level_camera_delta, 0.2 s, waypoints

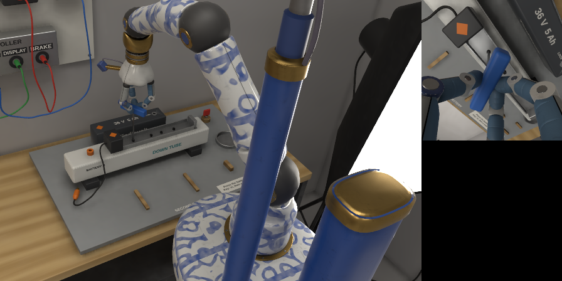R -124 754 1099, -2 100 2, 55 0 83, 9, tips 0 -18 145, 6 8 142, -3 8 141. Base. Camera 1797, 7 61 79, 99 -11 0

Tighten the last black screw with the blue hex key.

R501501499500514499527t500536474i468477463m529476466 B500500500
